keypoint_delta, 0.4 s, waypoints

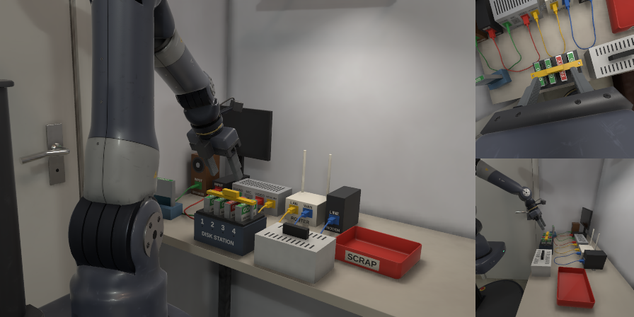R -21 274 1041, 29 87 39, 80 0 -60, 62. Camera 460, 1 23 97, 100 -3 0

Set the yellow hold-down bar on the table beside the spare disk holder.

R513545521504499497497499503
